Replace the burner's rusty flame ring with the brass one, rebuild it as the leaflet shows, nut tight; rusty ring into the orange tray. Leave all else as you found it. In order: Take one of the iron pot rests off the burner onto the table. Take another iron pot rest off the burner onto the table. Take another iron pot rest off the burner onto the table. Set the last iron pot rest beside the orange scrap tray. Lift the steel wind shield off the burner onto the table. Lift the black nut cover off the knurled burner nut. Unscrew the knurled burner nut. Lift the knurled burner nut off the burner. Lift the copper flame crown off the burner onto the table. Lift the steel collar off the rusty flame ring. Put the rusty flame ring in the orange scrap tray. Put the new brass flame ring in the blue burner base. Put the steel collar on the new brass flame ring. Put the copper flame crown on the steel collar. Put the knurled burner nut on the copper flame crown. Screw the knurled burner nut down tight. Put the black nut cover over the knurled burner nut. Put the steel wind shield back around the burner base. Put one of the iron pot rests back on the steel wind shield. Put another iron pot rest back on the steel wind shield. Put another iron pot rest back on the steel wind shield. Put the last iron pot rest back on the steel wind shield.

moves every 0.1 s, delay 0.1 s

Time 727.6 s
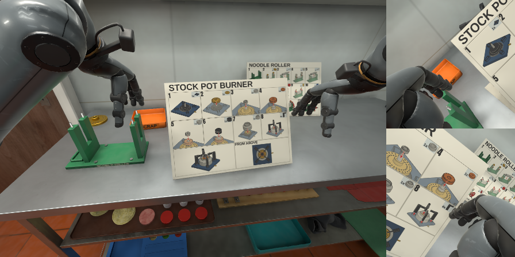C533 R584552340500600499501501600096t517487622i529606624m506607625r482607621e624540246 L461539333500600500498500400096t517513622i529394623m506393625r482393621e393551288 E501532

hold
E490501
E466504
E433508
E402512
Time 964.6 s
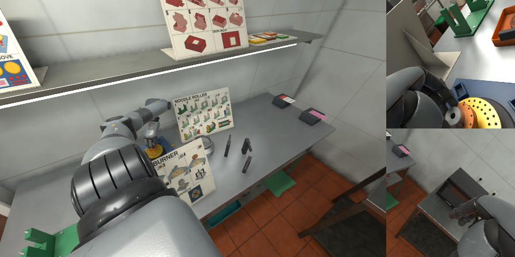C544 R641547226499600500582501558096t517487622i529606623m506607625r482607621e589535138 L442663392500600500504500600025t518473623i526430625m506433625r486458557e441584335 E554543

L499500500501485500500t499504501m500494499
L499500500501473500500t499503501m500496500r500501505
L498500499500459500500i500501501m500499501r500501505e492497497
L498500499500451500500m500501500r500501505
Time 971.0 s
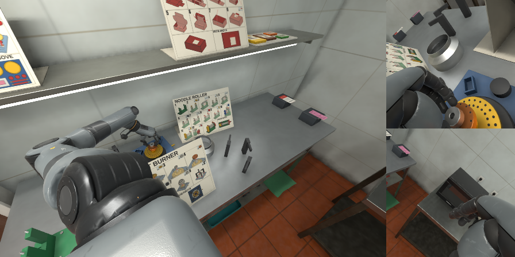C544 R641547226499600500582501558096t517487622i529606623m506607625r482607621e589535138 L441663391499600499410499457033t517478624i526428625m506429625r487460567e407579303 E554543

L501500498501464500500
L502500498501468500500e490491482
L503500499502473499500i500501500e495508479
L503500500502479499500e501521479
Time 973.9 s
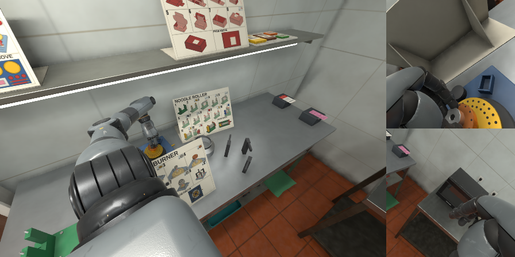C544 R641547226499600500582501558096t517487622i529606623m506607625r482607621e589535138 L442663391501600501455500589019t517471623i525435625m506437624r487459557e438584334 E554543

L502499500500541501500
L502498500500527501500
L501499500500514501500
hold
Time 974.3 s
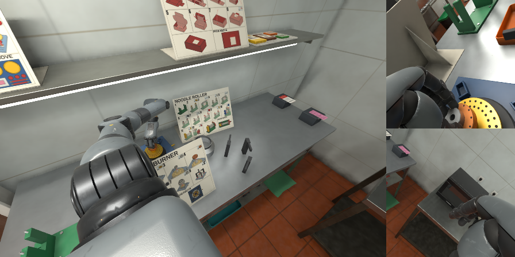C544 R641547226499600500582501558096t517487622i529606623m506607625r482607621e589535138 L442663391501600500506500600019t517471623i525435625m506437624r486458556e440583334 E554543

Lt504470488i499518494m500512495r500499500
Lt503477492i499514495m500509496
Lt502481494i499512496m500507497
L501499501t501492498i500505499m500503499
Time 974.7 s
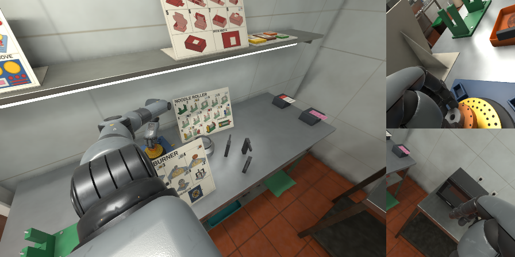C544 R641547226499600500582501558096t517487622i529606623m506607625r482607621e589535138 L442663391500600500508500600020t517471623i525434625m506436624r486457556e439583334 E554543

Lt499500500i500501500m500501500r500501500
L501499501500499500500t500501500i500499500m500499500
L501500501500498500500t500502500
L501500501500496501500t500502499i500499499m500498499
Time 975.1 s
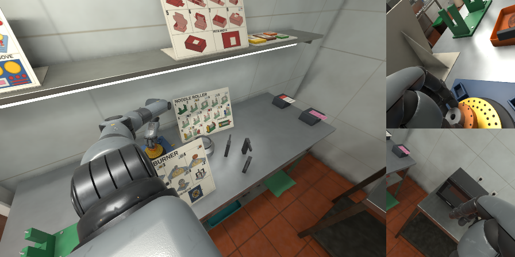C544 R641547226499600500582501558096t517487622i529606623m506607625r482607621e589535138 L442663392500600500507500600023t517473623i525432625m506434625r486458556e440584335 E554543

L500500501500494501500t500505500i500497500m500496500
L500500501500490500500t500505500i500495500m500494500r500501505
L499500500500485500500r500502506
L498500499501472500500m500498500r500502507
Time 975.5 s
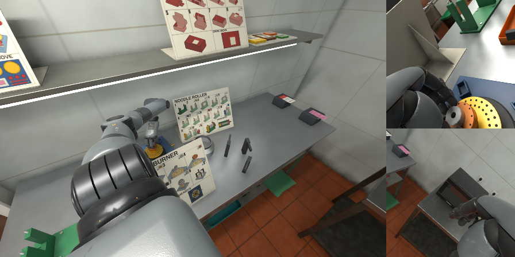C544 R641547226499600500582501558096t517487622i529606623m506607625r482607621e589535138 L442663392500600500491500600033t517477623i526427625m506429624r487459560e441584335 E554543

L498500499501457500500i500501499r500501506
L497500499500450500500e480497489
R499499500 L497500499500449500500
L497499499501449500500r500500501
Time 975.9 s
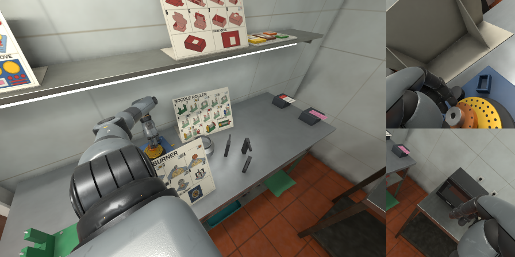C544 R641547226499600500582501558096t517487622i529606623m506607625r482607621e589535138 L441663392499600500428500570033t517478623i526428624m506429624r487460566e433583330 E554543

R500500499 L499499498501449499500
L500499498501449499500
L499499497501449500500e461495454
L499499497502448500500
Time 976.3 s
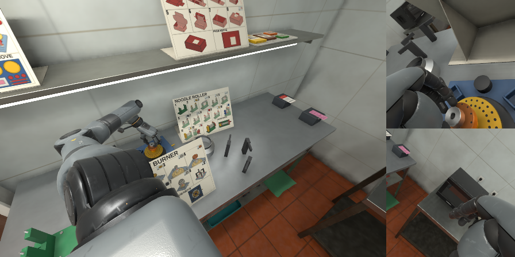C544 R641547226499600500582501558096t517487622i529606623m506607625r482607621e589535138 L441663391499600499400499499033t517478623i526428624m506429624r487460566e415582313 E554543

L500500498502449500500e469484457
L501500498501455500500
L502500498501463499500
L502501499502467499500e489488481
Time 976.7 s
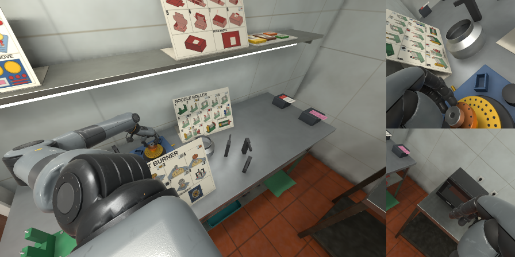C544 R641547226499600500582501558096t517487622i529606623m506607625r482607621e589535139 L441663391499600499424499435033t517478623i526428624m506429624r487460566e404574300 E554543

L502501499502472500500e495506480
L503500500501478500500e501522479
L503499500501486500500
L501500500
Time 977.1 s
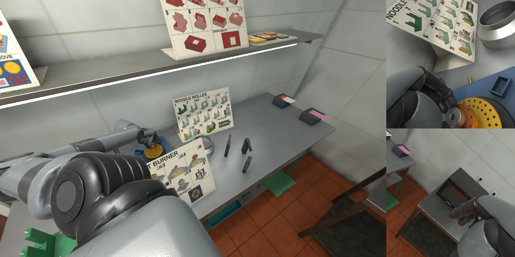C544 R641547226499600500582501558096t517487622i529606623m506607625r482607621e589535138 L442663390500600500450500413033t517478623i526428624m506429624r487460566e403580292 E554543

hold
hold
Li500499500
L500500500500501500500t500496500i500503500m500505500
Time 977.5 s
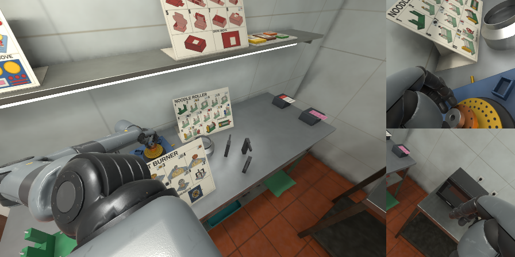C544 R641547226499600500582501558096t517487622i529606623m506607625r482607621e589535138 L442663391500600500450500413033t517478623i526428624m506429624r487460566e404580291 E554543

L500499500500502500500
L500500500500503500500m500505500
L500500500500505500500t500497500i500503500m500505500
L500500500500510500500t500497500i500503500m500505500
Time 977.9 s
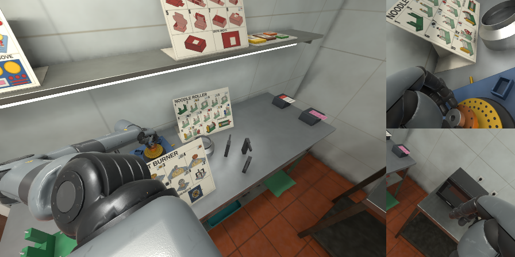C544 R641547226499600500582501558096t517487622i529606623m506607625r482607621e589535138 L442663391500600500446500416025t517474623i526431624m506434625r487460566e403579293 E554543

L499500500500516500500t499500500m500499500
L499500500499524500500t499502500i500503501m500499500e504499513
L499500500499531500500i500503501e511518512
L500500500499536500500t501489498i500504499m500507498r500500499
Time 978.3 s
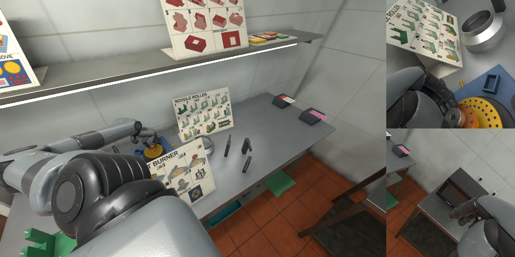C544 R641547226499600500582501558096t517487622i529606623m506607625r482607621e589535138 L441663391500600500417500445026t517475623i525433625m506434625r487460566e405579298 E554543

L500500500499542500500t502475493i499510496m500513495r500500497
L500500501499549500500t504467487i499515494m500517493
L500500501499552500500t503470488i499515495r500500497
L501499501499552500500t503470488i499516495m500517493r500500497
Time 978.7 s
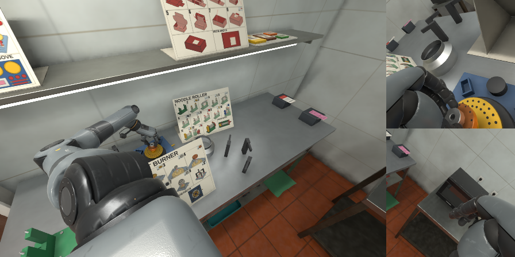C544 R641547226499600500582501558096t517487622i529606623m506607625r482607621e589535138 L442663391500600500401500516019t517470623i525434624m506436624r487460563e416584314 E554543

L501499501499552500500
L501499500499552501500r500500497e541496542
L501499500500552501500r500500497
L501499500500552501500
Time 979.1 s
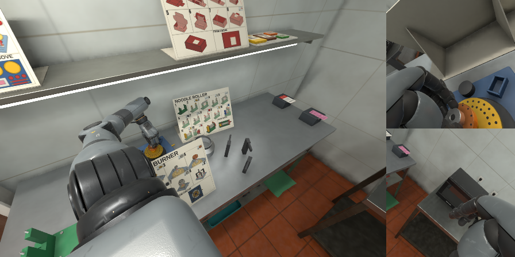C544 R641547226499600500582501558096t517487622i529606623m506607625r482607621e589535138 L442663391501600500434501575019t517471623i525435624m506437625r487460560e433583330 E554543

L501499500500552502500
L501499500500550502500i499515495r500499498
L501499500500538501500
L501499500500524501500
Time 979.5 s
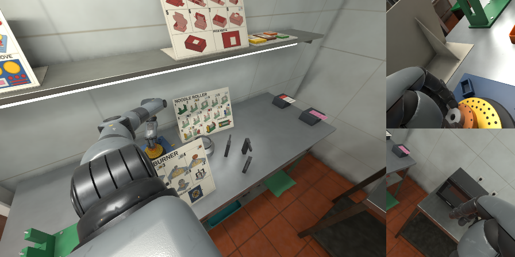C544 R641547226499600500582501558096t517487622i529606623m506607625r482607621e589535138 L442663391501600500498500600019t517471623i525434624m506437625r487459557e439584334 E554543

L501499500500512501500r500498499
hold
R501500499
hold
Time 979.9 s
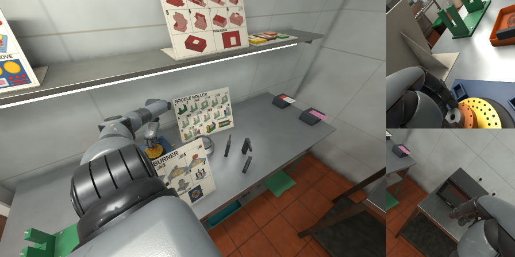C544 R641547226499600500582501558096t517487622i529606623m506607625r482607621e589535138 L442663391501600499509501600019t517470623i525434624m506437625r486457556e440584334 E554543

Lt502477491i499512496m500513494
L501499501t500492498i500504499m500504498
L501499502501499501500t500501500i500499500m500499500
L501499502501498501500i500499500m500499500
L501499501501497501500t500502500i500499500m500499500
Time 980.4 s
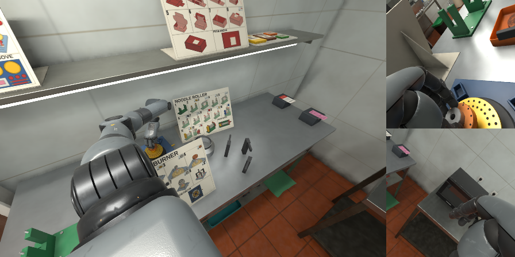C544 R641547226499600500582501558096t517487622i529606623m506607625r482607621e589535138 L442663392500600500507500600023t517472623i525431625m506434625r486457556e440584335 E554543

L500500501500496500500t500503500i500499500m500499500
L499500501500494500500t500506500i500496500m500493500r500501502
L500501501500489500500i500495499m500493499r500501505
L499501500500483501500i500495499r500503506
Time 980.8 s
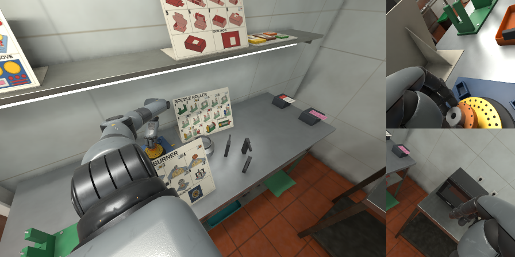C544 R641547226499600500582501558096t517487622i529606623m506607625r482607621e589535138 L442663392500600500496500600032t517476623i526428625m506429625r487458558e441584335 E554543

L499500500501469501500i500499500m500499500r500502506
L498500499501455500500i500502500m500501500r500501505
R499500500 L496500498501450500500r500500504e475497487
L496500499500449500500i500502500e465495478
